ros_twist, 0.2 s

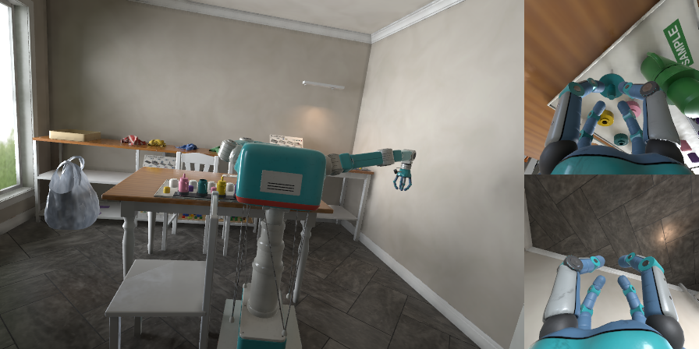R 306 -802 193, -1 1 -100, 95 -32 -1, 31, tips 0 -22 123, 22 0 123, 0 22 123, -22 0 123. L 483 -61 121, 1 0 -100, -97 -23 -1, 31, tips 0 22 123, 22 0 123, 0 -22 123, -22 0 123. Base. Camera -1401 133 509, 98 -3 -19, -1 -99 12

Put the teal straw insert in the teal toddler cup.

right_twist: {linear: {x: 0.000, y: 0.000, z: 0.000}, angular: {x: 0.00, y: 0.00, z: 0.00}}
right_gripper: {position: 0.031}
right_thumb: {thumb_x: 0.000, thumb_y: 0.000, thumb_z: 0.000}
right_index: {index_x: 0.000, index_y: 0.000, index_z: 0.000}
right_middle: {middle_x: 0.000, middle_y: 0.000, middle_z: 0.000}
right_ring: {ring_x: 0.000, ring_y: 0.000, ring_z: 0.000}
left_twist: {linear: {x: -0.001, y: 0.000, z: -0.056}, angular: {x: 0.00, y: 0.00, z: 0.00}}
left_gripper: {position: 0.031}
left_thumb: {thumb_x: 0.000, thumb_y: 0.000, thumb_z: 0.000}
left_index: {index_x: 0.000, index_y: 0.000, index_z: 0.000}
left_middle: {middle_x: 0.000, middle_y: 0.000, middle_z: 0.000}
left_ring: {ring_x: 0.000, ring_y: 0.000, ring_z: 0.000}
cmd_vel: {linear: {x: 0.000, y: 0.000}, angular: {z: 0.00}}
